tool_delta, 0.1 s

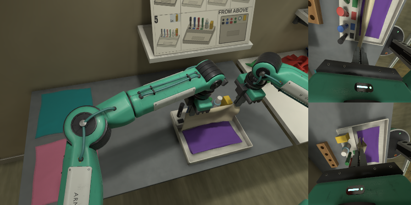R 387 607 432, -1 100 0, 26 0 -97, 3. L 186 607 379, -1 100 -1, 26 -1 -97, 3. Base. Camera 1601, 5 82 57, 100 -6 0

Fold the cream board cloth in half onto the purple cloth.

R516495519500501500501 L516495520500500500502 B500500500
